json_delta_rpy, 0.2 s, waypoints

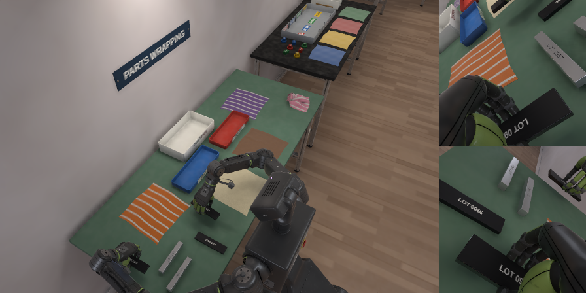R 408 -56 75, 0 -1 -100, 9 100 -1, 35, tips 15 22 124, 21 72 126, 4 72 125, -13 72 122, -28 69 109. L 539 327 72, -1 0 -100, -3 100 0, 35, tips 15 -21 124, 20 -70 125, 4 -70 125, -13 -70 122, -28 -67 109. Base. Camera -98 613 1407, 37 -58 -73, -85 -52 -1

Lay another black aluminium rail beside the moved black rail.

{"right": {"position": {"x": -1.9, "y": -3.7, "z": 1.0}, "rotation": {"roll": 0.5, "pitch": -0.5, "yaw": 0.0}, "grip": 0.21, "thumb": {"thumb_x": 0.5, "thumb_y": 24.1, "thumb_z": -7.0}, "index": {"index_x": -0.4, "index_y": -15.0, "index_z": -3.4}, "middle": {"middle_x": 0.4, "middle_y": -5.9, "middle_z": -1.9}, "ring": {"ring_x": 0.3, "ring_y": -3.5, "ring_z": -0.7}, "little": {"little_x": 0.1, "little_y": 0.7, "little_z": 0.0}}, "left": {"position": {"x": -1.3, "y": -3.8, "z": 3.0}, "rotation": {"roll": 0.3, "pitch": -0.2, "yaw": 0.0}, "grip": 0.21, "thumb": {"thumb_x": 0.1, "thumb_y": -25.9, "thumb_z": -6.9}, "index": {"index_x": -0.2, "index_y": 14.7, "index_z": -3.9}, "middle": {"middle_x": 0.3, "middle_y": 6.7, "middle_z": -2.0}, "ring": {"ring_x": 0.3, "ring_y": 3.8, "ring_z": -1.0}, "little": {"little_x": 0.1, "little_y": 0.2, "little_z": 0.0}}, "base": {"forward": -13.8, "left": -29.1, "turn_left": 0.0}}
